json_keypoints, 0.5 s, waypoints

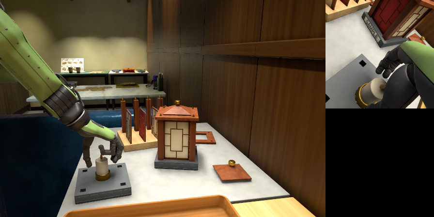R 429 -358 84, -2 0 -100, 96 27 -2, 58, tips 15 10 124, 24 83 125, 7 84 125, -10 40 65. Base. Camera 450 -1011 402, 24 94 -25, 97 -25 0
{"arm": {"points": [431.9, -358.0, 203.5, 391.6, -368.8, 84.4, 467.1, -347.8, 82.7], "thumb": [15.2, 9.8, 124.3], "index": [23.6, 82.8, 125.2], "middle": [6.8, 83.6, 125.2], "ring": [-9.8, 40.5, 64.9]}, "base": [0.0, 0.0, 0.000]}

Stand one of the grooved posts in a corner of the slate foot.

{"arm": {"points": [432.8, -357.8, 223.1, 392.5, -368.8, 103.9, 468.2, -347.6, 102.3], "thumb": [15.1, 9.6, 124.2], "index": [23.5, 83.0, 125.2], "middle": [6.8, 83.8, 125.2], "ring": [-9.9, 40.6, 65.1]}}
